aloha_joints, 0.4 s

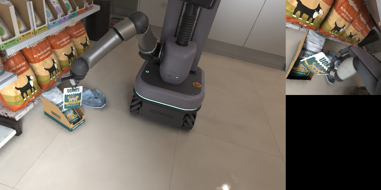R joints 138 4 -35 95 -19 -59 116, 383 -441 231, 0 0 -100, -73 -68 0, 0, tips 15 35 90, 16 48 92, 5 38 53, -8 36 47. Torso joints 10. Camera 1085 -10 829, -80 -11 -59, -24 96 16
[2.413, 0.076, -0.613, 1.654, -0.324, -1.038, 2.031, 0.00, 0.015, 0.035, 0.090, 0.016, 0.048, 0.092, 0.005, 0.038, 0.053, -0.008, 0.036, 0.047, 0.010]

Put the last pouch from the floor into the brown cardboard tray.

[2.383, 0.069, -0.596, 1.717, -0.363, -0.898, 2.012, 0.00, 0.015, 0.040, 0.088, 0.017, 0.044, 0.089, 0.005, 0.037, 0.053, -0.008, 0.035, 0.048, 0.010]
